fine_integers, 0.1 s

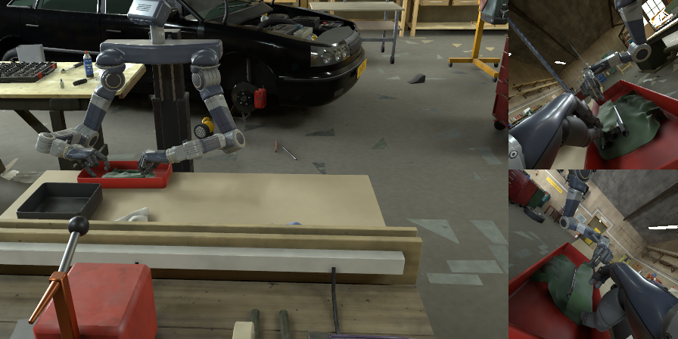R 414 -196 880, 7 51 -86, 0 86 51, 51, tips 15 14 124, 24 80 126, 6 80 125, -10 40 66, -21 39 59. L 424 -17 886, 0 -58 -81, 0 81 -58, 0, tips 16 -37 126, 25 -46 124, 6 -44 124, -10 -43 56, -22 -42 51. Base. Camera 2220 527 1744, -90 -5 -43, -5 100 -1
41436,-19643,88042,292,29611,8171,5118,1505,1363,12404,2382,7965,12551,613,7997,12511,-980,4030,6611,-2104,3900,5937,42370,-1685,88620,23,-29888,9563,0,1551,-3686,12551,2537,-4558,12401,601,-4381,12353,-971,-4269,5601,-2191,-4159,5115,0,0,0

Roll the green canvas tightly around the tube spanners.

41405,-20296,88096,207,29913,8649,5114,1516,1364,12405,2378,7974,12549,609,8003,12507,-989,4030,6549,-2098,3925,5924,42965,-1658,89167,35,-29883,9585,50,1770,-6663,11263,1919,-3575,11910,419,-3467,11744,-980,-4292,5586,-2159,-4160,5113,-12,1,1
